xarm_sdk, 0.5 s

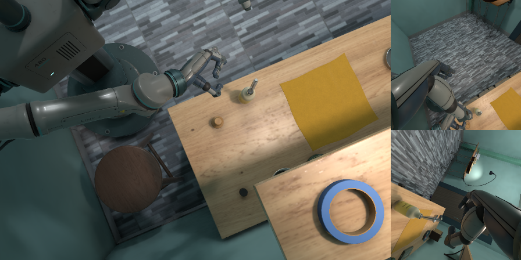R 466 299 222, 71 56 -43, -64 77 -6, 28, tips 16 16 107, 16 80 107, 7 36 87, -8 31 78, -18 33 70. L 380 361 478, 44 22 -87, 86 -37 34, 93, tips 15 10 122, 21 -103 119, 4 -105 123, -13 -106 119, -28 -102 98. Camera 563 115 1001, -5 5 -100, 65 76 0
right.set_servo_cartesian([466.2, 299.2, 222.4, -172.7, 64.2, -133.9])
right.set_gripper_position(252)
right.move_thumb(16.1, 15.7, 107.0)
right.move_index(16.1, 80.3, 106.8)
right.move_middle(6.7, 36.3, 86.5)
right.move_ring(-8.4, 31.2, 78.2)
right.move_little(-18.2, 32.6, 70.0)
left.set_servo_cartesian([380.3, 361.2, 478.0, 158.5, -20.5, 74.5])
left.set_gripper_position(850)
left.move_thumb(15.0, 9.8, 122.0)
left.move_index(21.3, -103.4, 119.1)
left.move_middle(3.9, -104.9, 122.9)
left.move_ring(-12.6, -105.6, 119.4)
left.move_little(-28.3, -101.5, 98.4)

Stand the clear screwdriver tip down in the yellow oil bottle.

right.set_servo_cartesian([454.7, 290.7, 236.7, -172.8, 63.9, -133.9])
right.set_gripper_position(255)
right.move_thumb(16.0, 15.8, 106.9)
right.move_index(15.9, 80.7, 106.9)
right.move_middle(6.7, 36.4, 86.7)
right.move_ring(-8.4, 31.1, 77.9)
right.move_little(-18.1, 32.9, 70.7)
left.set_servo_cartesian([380.7, 361.5, 477.9, 158.5, -20.5, 74.5])
